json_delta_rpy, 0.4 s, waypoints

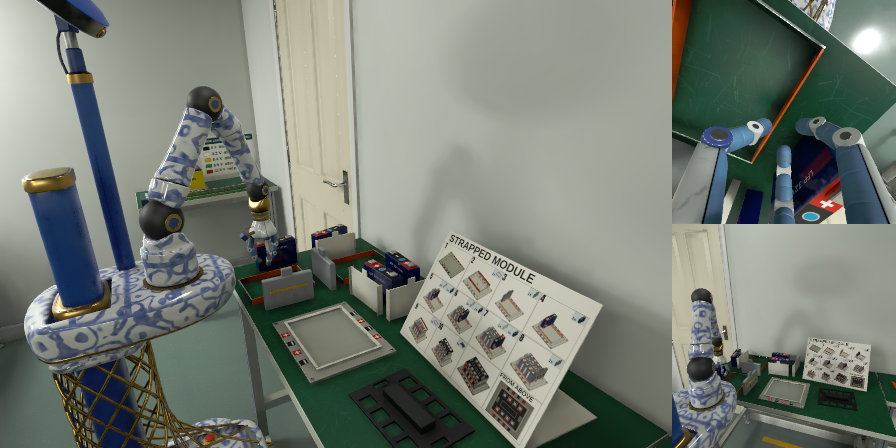R 367 165 66, 0 -1 -100, -3 100 -1, 32, tips 0 -24 147, 21 12 147, -21 12 147. Base. Camera 33 -1170 665, 39 86 -34, 90 -43 -6

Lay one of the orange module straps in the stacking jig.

{"arm": {"position": {"x": 1.4, "y": -2.7, "z": -46.2}, "rotation": {"roll": 0.4, "pitch": -0.2, "yaw": 0.0}, "thumb": {"thumb_x": 0.0, "thumb_y": 0.7, "thumb_z": -0.7}, "index": {"index_x": -1.3, "index_y": -0.8, "index_z": 0.0}, "middle": {"middle_x": 1.3, "middle_y": -0.9, "middle_z": 0.0}}, "base": {"forward": 0.0, "left": -0.1, "turn_left": 0.0}}
